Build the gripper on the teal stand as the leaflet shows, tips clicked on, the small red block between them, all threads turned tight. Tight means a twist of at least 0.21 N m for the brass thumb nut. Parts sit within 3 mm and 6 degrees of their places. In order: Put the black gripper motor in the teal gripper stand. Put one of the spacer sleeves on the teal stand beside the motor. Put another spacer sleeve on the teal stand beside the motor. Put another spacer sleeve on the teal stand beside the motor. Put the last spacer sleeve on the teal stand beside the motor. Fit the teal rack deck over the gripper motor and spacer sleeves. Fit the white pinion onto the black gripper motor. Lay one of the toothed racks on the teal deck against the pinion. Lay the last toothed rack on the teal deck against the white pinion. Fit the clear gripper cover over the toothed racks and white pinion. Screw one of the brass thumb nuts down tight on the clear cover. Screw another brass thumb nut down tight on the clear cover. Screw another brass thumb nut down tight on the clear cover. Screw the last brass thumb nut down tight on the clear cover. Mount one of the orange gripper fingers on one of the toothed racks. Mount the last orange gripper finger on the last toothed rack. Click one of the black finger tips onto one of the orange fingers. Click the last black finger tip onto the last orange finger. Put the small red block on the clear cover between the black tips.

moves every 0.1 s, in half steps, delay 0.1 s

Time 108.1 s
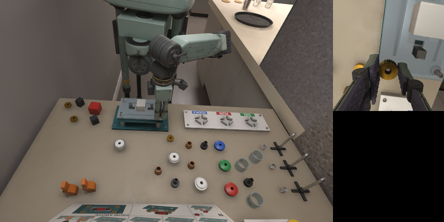C547 R506620356500600500493500600026e565579421

R498500499500612500500e502500501
R500500500499610502500e502508497
R500500500499612502500e502510497
R500500500500610500500e500502500
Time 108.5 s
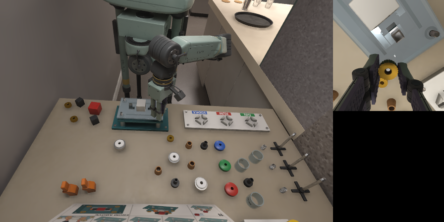C547 R506620356500600500568500573026e565581420

R498500499500612500500e501502498
R500500500500612500500e501504498
R499500502500612500500e500496504
R499500502500610500500e498494503
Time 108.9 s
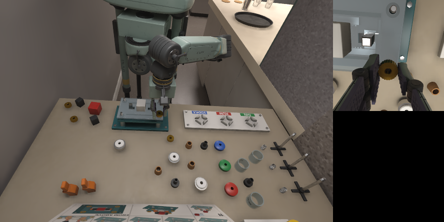C547 R506620356500600500600500500026e565582419

R499500502500610500500e500500500
R499500502500612500500e499502497
R499500502500614500500e499498502
R499500502500610500500e498494503
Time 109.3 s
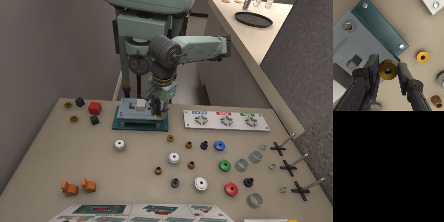C547 R506620356500600500568500427026e565582420

R500500500500610500500e498498499
R500500500501610498500e501500498
R500500500501612498500e501496503
R502500501500610500500e501506498
